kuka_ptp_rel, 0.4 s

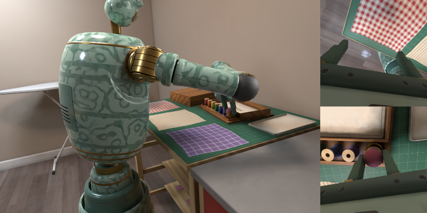R joints 78 43 -71 107 95 -111 102, 552 -213 832, 26 -5 -97, -13 -99 2, 40. L joints 65 79 -37 125 143 -135 94, 397 375 948, 0 0 -100, 0 -100 0, 110. Torso joints 228. Base. Camera -301 -858 1164, 55 79 -26, 80 -59 -8

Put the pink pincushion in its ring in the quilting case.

R: PTP_REL {A1 -0.49, A2 -0.07, A3 -0.02, A4 -0.23, A5 -0.71, A6 0.52, A7 -0.38}
R: GRIP(37.9)
